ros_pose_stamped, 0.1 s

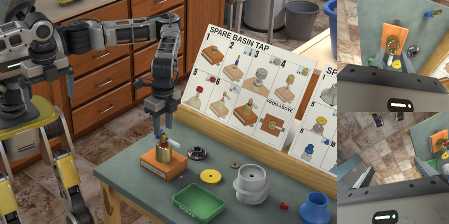R 341 -6 342, 0 0 -100, 0 100 0, 110. L 398 315 154, 0 0 -100, -22 98 0, 42. Base. Camera 1459 -408 1052, -69 48 -55, 57 82 0
right_pose: {position: {x: 0.3410, y: -0.0062, z: 0.3415}, orientation: {x: 0.000, y: 1.000, z: 0.001, w: 0.001}}
right_gripper: {position: 0.1100}
left_pose: {position: {x: 0.3985, y: 0.3154, z: 0.1540}, orientation: {x: 0.109, y: -0.994, z: 0.001, w: 0.001}}
left_gripper: {position: 0.0424}
base: {forward: 0.0000, left: 0.0000, turn_left: 0.000}

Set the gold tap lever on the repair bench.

right_pose: {position: {x: 0.3411, y: -0.0062, z: 0.3412}, orientation: {x: 0.000, y: 1.000, z: 0.001, w: 0.000}}
left_pose: {position: {x: 0.3998, y: 0.3157, z: 0.1320}, orientation: {x: 0.109, y: -0.994, z: 0.001, w: -0.002}}
